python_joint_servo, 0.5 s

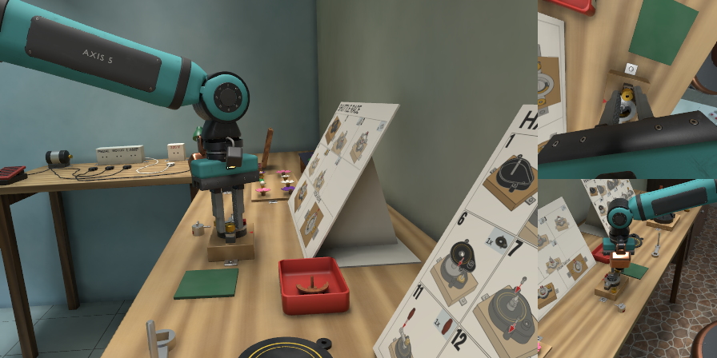R joints -37 3 107 0 70 -96, 545 364 65, 0 -1 -100, -72 -69 0, 25. Camera 776 -276 284, -23 95 -20, 97 22 -5
arm.servo_j([-0.648, 0.045, 1.867, -0.008, 1.230, -1.682])
arm.gripper.move(0.025)

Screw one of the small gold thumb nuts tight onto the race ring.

arm.servo_j([-0.647, 0.045, 1.866, -0.006, 1.231, -2.797])
